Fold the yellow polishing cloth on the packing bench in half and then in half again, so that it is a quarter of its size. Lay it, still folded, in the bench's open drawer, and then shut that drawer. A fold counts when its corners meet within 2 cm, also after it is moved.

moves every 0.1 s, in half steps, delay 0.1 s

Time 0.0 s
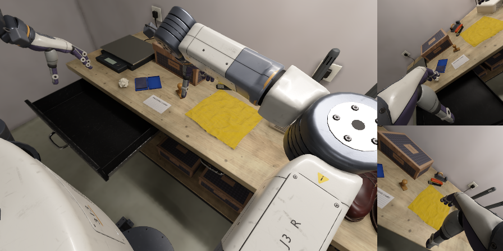C550 R508589365500600500561500579096t515488623i521606624m504606625r487607622l472604602e550548284 L406589377500600500439500421096t515512623i521394624m504394625r487393622l472396602e323561315

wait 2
Li501500500r500511501l500502501
Li502500500m501500500r500542494l502524507
Li502500500m502500500r502563467l506554496
Lr503549448l507560467
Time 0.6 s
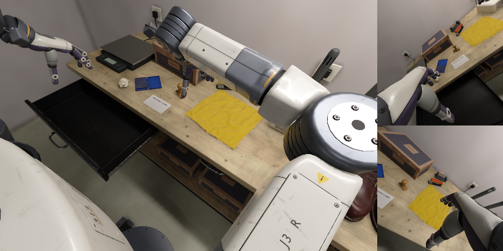C550 R508589365500600500561500579096t515488623i521606624m504606625r487607622l472604602e550548283 L406589377500600500439500421096t515512623i523395624m505394625r487426619l473413608e323561315

Ll505536455
Ll501509467
Ll500499485
Lr500500498l500499496
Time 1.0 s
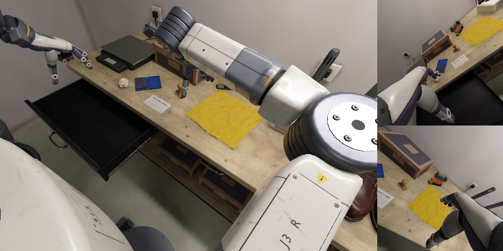C550 R508589365500600500561500579096t515488623i521606624m504606625r487607622l472604602e550548284 L406589377500600500439500421096t515512623i523394624m506394625r490461571l479462564e323561315

Lr500499496l500499497
Ri501500500r500489501l500498501
Ri502500500m501500500r500458494l502476507
Rm502500500r502437467l506446496
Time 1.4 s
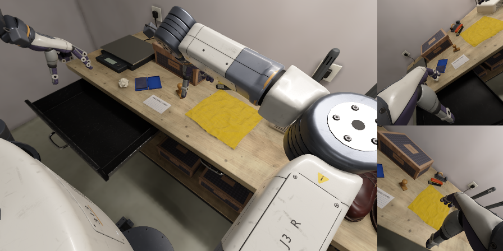C550 R508589365500600500561500579096t515488623i522605624m504606625r487598623l472602604e550548284 L406589377500600500439500421096t515512623i523394624m506394625r490460567l478461560e323561315

Rm502500500r503452448l507440467
Ri501500500l504464455
Rl501491467
Rl500501486
